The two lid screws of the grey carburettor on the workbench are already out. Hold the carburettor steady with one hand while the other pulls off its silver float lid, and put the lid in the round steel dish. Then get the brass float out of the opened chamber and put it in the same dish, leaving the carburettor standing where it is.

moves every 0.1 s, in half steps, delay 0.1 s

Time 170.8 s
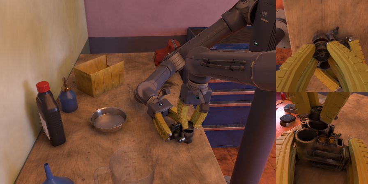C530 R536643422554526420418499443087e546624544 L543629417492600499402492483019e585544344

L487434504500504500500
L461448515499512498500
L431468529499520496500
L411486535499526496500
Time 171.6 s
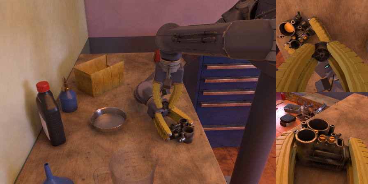C530 R536643422554526420418499443087e546624544 L519614427496600500400496508019e572535360

L405520537500530500500
L405528537498530501500
L406532535498528501500
L409538536499528498500
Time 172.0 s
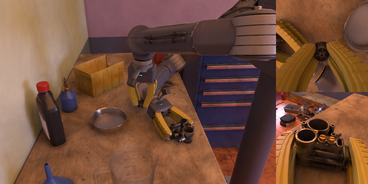C530 R536643422554526420418499443087e546624544 L498618434498600500405498530017e560538377

L410540533500528500500
L412542535500526500500
L421538530498524501500
L440530522498520501500
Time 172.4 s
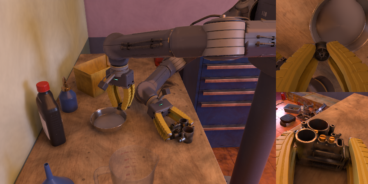C530 R536643422554526420418499443087e546624544 L479626442500600501413500548017e551547398

L459520515499512503500
L477512507499506503500
hold
L499502498500500500500
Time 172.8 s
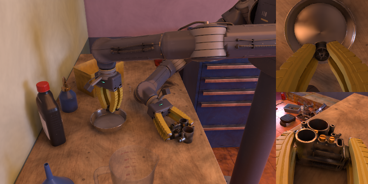C530 R536643422554526420418499443087e546624544 L469630446500600500418500557017e547554414

hold
hold
L502516499
L504532499
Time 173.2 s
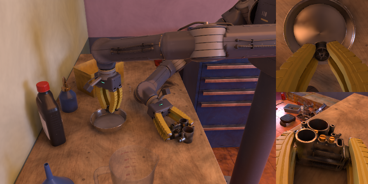C530 R536643422554526420418499443087e546624544 L469631446500600500418500557016e547555414

L508546499
L508546499
L504540501
L501528502500500500520
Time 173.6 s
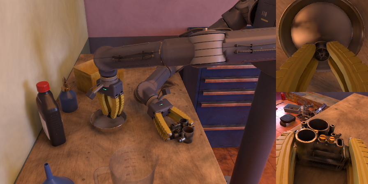C530 R536643422554526420418499443087e546624544 L470639446500600500418500557016e548559413

hold
L500504500
L499500498
hold
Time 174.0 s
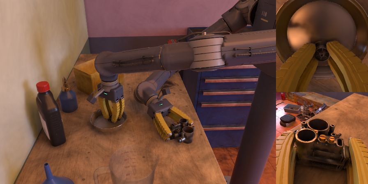C530 R536643422554526420418499443087e546624544 L471643446500600500418500557018e548562414

hold
hold
hold
L500484500
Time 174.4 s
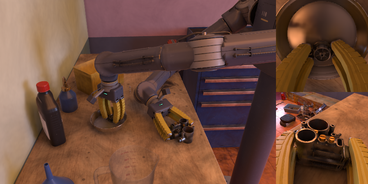C530 R536643422554526420418499443087e546624544 L471643446500600500418500557035e548562414

R500502500 L500464500
R500490500 L500438494
R498472501 L503420484
R490442503499502504500 L509414457
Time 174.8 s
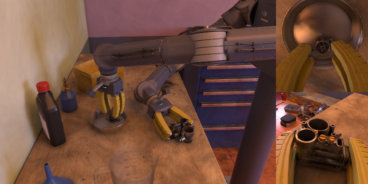C530 R536642422554526420417500444087e546623544 L471633445500600500418500557035e548557412

R477424505498506513500 L515418428
R447426513497510530500 L518428408
R422438519496514547500 L520434401
R405446525496518558500 L521438396
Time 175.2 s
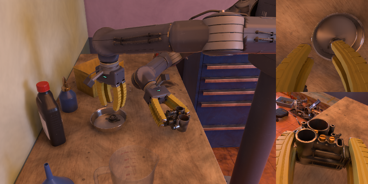C530 R528627424545534417416486448087e541616549 L474616429500600500418500557035e551544398

R403454525495520563500 L521440396
R397460527496520564500 L519438395
R395468528498520564500 L520440399
R394482528498520566500 L518444406
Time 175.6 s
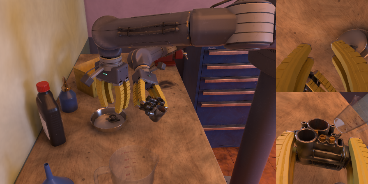C530 R507618429514545412425446461087e535605557 L478603407500600500418500557035e559534381

R395494528499520568500 L517450417
R394506528501522567500 L512464439
R394512528501522567500 L508476460
R398518529500520565500e518534503 L504488480
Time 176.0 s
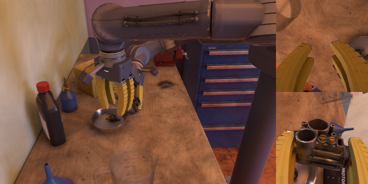C530 R484617434479542412455416470087e534602563 L482594391500600500418500557035e565528372

R406522526503518562500
R426518520507512554500
R454516513511502547500
R475514508515494539500
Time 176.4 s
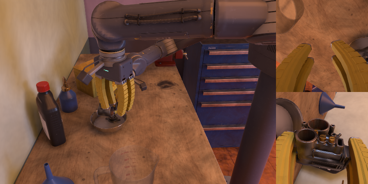C530 R466621439455530416492405470087e537607563 L482593389500600500418500557035e566527371

R485514505518492536500
R489512504520490536500
R490512503521488533500
R489510504521488533500
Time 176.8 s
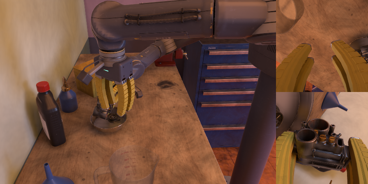C530 R463624440452528417520411459087e536605563 L482593389500600500418500557035e566527371

R489510504519490534500
R492510502517490528500
R494508502514492523500
R496502501508496512500
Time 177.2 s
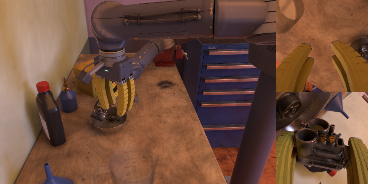C530 R461626440452528417543425450087e533599563 L482593389500600500418500557035e566527371

hold
R500496500500500500500
hold
R501498502
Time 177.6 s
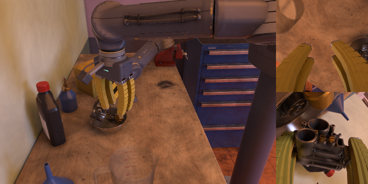C530 R461626440452529417546428449087e533598563 L482593389500600500418500557035e566527371

hold
hold
hold
hold
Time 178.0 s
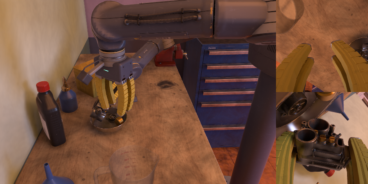C530 R461626441452529417546428449087e533598563 L482593389500600500418500557035e566527371

hold
hold
hold
hold
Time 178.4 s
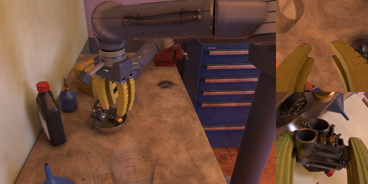C530 R461626441452529417546427449087e533598563 L482593389500600500418500557035e566527371

R502496499495502491500
R506492498488506481500
R510486497479512467500
R516484497473516454500
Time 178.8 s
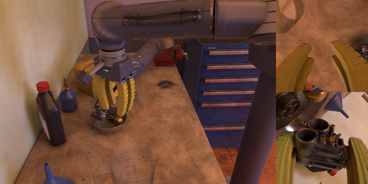C530 R461626440453529417537420452087e533599563 L482593389500600500418500557035e566527371

R518480496471518449500
R522480495469518445500
R541480489475510441500
R563480482484498438500
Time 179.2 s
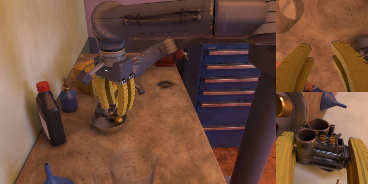C530 R466622439454530417495405468087e537608563 L482593389500600500418500557035e566527371

R587478476492488435500
R600480472496482436500
R605482472498480435500
R605488472500478435500
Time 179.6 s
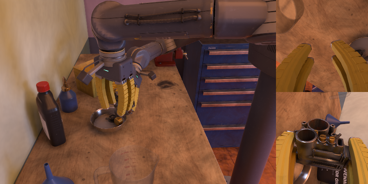C530 R485618434478542412454416471087e536604563 L482593389500600500418500557035e566527371

R605496472500478435500
R606508472500478435500
R605522472502478434500
R603534475502478436500
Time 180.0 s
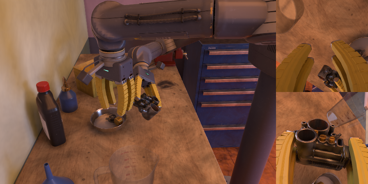C530 R507618429513545411425446462087e535604560 L482593389500600500418500557035e566527371

R601540474503480438500
R599544474503480438500
R587552478504482446500
R572562483503484457500
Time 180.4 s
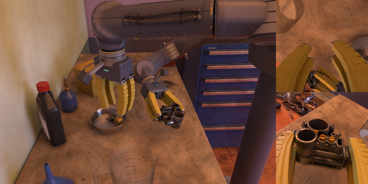C530 R528627424544533417415485449087e539613551 L482593389500600500418500557035e566527371

R545564490501490472500
R519560494500496487500
R504544499
R502528499500500500520
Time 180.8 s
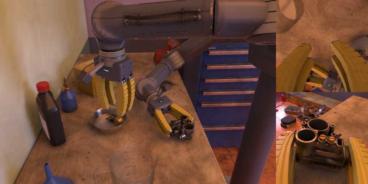C530 R536640422555525420417500444087e544622545 L482593389500600500418500557035e566527371

R500514500
hold
hold
hold
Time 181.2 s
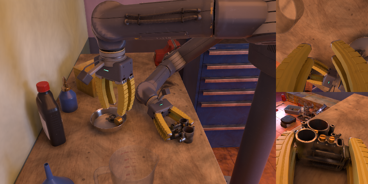C530 R536642421555525420417500444089e546623544 L482593389500600500418500557035e566527371

hold
hold
hold
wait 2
R492492513
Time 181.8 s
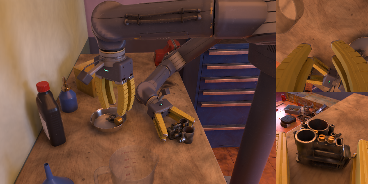C530 R536643422555526420417500444110e546623544 L482593389500600500418500557035e566527371

R481484527
R472470543
R469458548
R469442548
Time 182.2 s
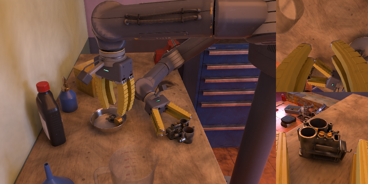C530 R533639427554526420417500444110e544621549 L482593389500600500418500557035e566527371

R473432540
R480442530
R487458519
R494480508
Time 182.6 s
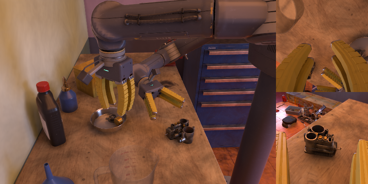C530 R527626435554526420417500444110e540614556 L482593389500600500418500557035e566527371

R497492503
hold
hold
hold
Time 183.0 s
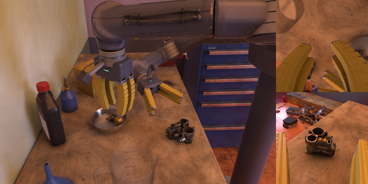C530 R526624437555526420417500444110e539613557 L482593389500600500418500557035e566527371

hold
hold
hold
hold
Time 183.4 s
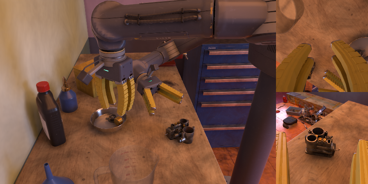C530 R526624437555526420417500444110e539613557 L482593389500600500418500557035e566527371

hold
hold
hold
hold
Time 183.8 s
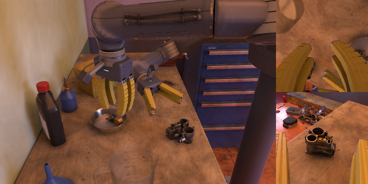C530 R526624437555526420417500444110e539613557 L482593389500600500418500557035e566527371

done
